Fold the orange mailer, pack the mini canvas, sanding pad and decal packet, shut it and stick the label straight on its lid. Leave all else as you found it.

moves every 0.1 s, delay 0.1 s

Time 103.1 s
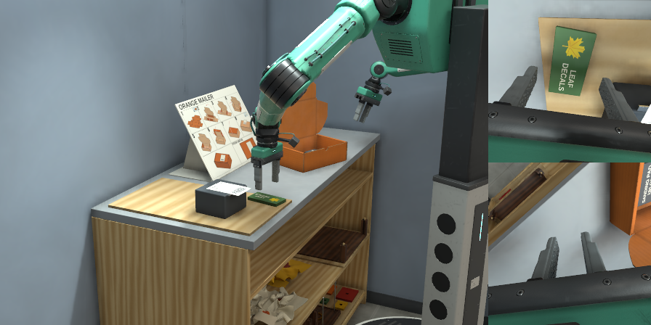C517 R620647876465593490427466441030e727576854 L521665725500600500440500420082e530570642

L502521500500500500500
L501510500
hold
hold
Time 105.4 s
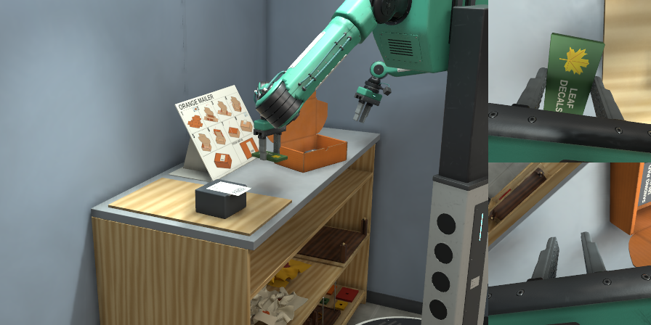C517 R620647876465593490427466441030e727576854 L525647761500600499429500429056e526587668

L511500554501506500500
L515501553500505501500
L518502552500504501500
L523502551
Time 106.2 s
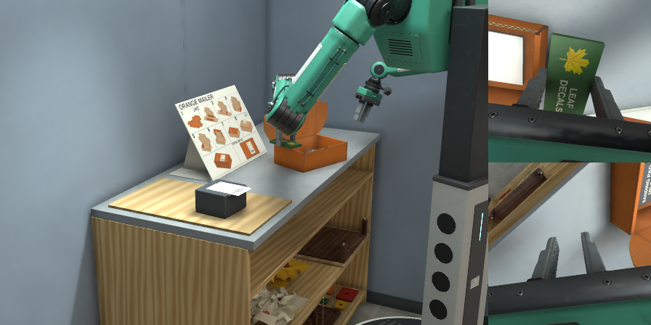C517 R620647876465593490427466441030e727576854 L544649807500600500423500436056e537602714

L531503545
L531502546
L529502542e518496545
L518501525
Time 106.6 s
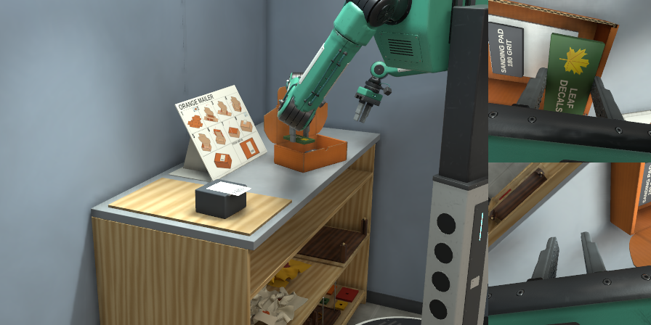C517 R621647876464593490427466441030e727576854 L558651827500600500424500435056e546602735

hold
hold
hold
hold
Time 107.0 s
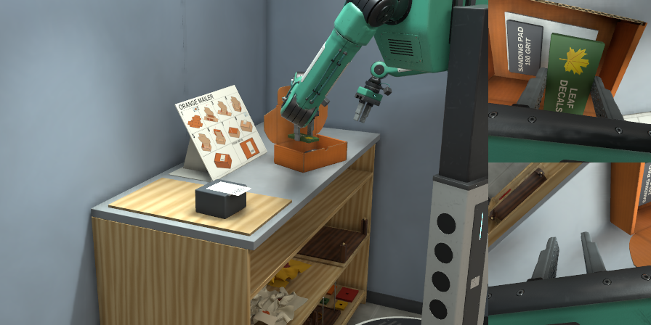C517 R620647876465593490427466441030e727576854 L559651828500600500424500436056e547602736

L500499500
L501508500500501500500
L501524498
L500535497
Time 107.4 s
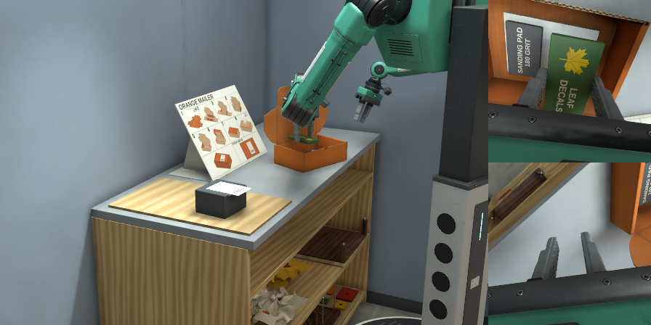C517 R621647876464593490427466441030e727576854 L560654829500600500423500436056e547602737

L500537497500501500500
L501531497
L501520498
L500510499
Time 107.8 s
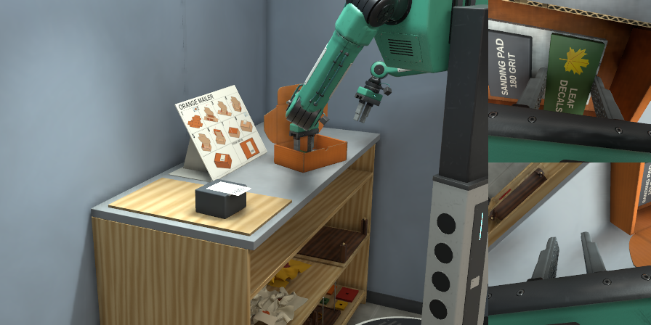C517 R620647876464593490427466441030e727576854 L560670828500600500422500437056e552604736

L500503499
hold
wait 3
L499499498
hold
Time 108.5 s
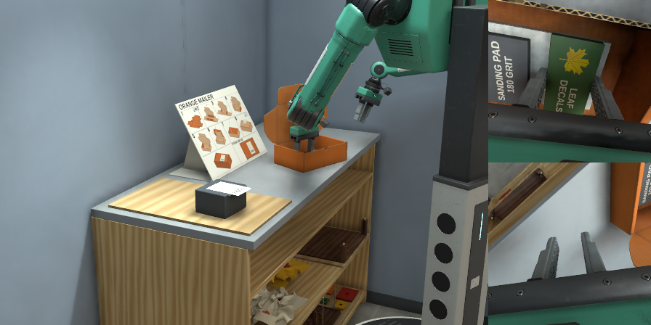C517 R620647876464593490427466441030e727576854 L560671829500600500422500437056e552604736

hold
hold
R494495500502492503510 L499499499500500500511
R489491501504484506500 L499494499
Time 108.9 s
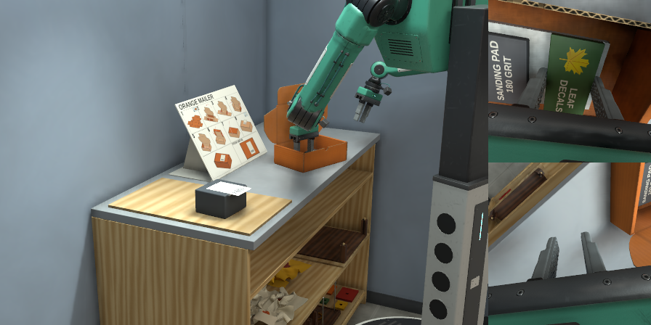C517 R620646876463592489430465437036e726576854 L560671828500600500422500437067e552604736

R486489501505482508500 L500474499
R486489501505482508500 L499452498501501500500
R487489501505482508500 L494444494502505499500e479491494
R487489500506482508500 L489447488504510498472
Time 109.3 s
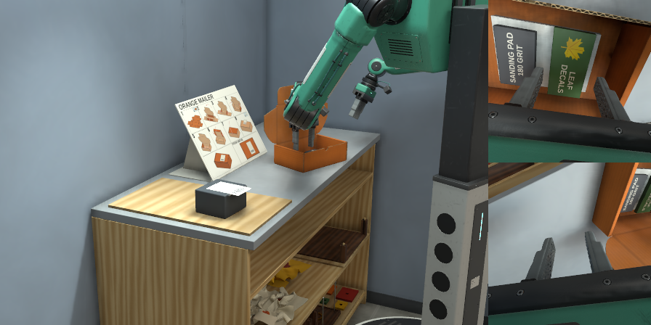C517 R614642877456589485455464419040e724576855 L559654828500600501420501439067e546602734

R487489500506482508500 L480459480507518496500
R487489500505482508500 L474471473509525495500
R487489500505482508500 L471476469510527495500
R487489501505482508500 L471477469510527494500
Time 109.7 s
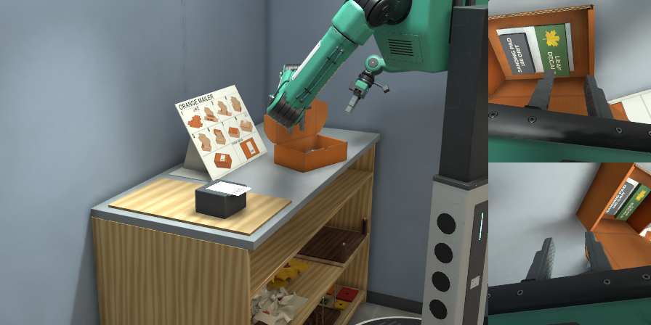C517 R608638878451584479484467407040e721576857 L548639817509599513405512470039e532598719

R487489501505481508500 L472479472511528494500
R488490501506481508500 L472480476512528495500
R488490500506482508500 L473482484513526496500
R488490501505482508500 L474485493514526496500
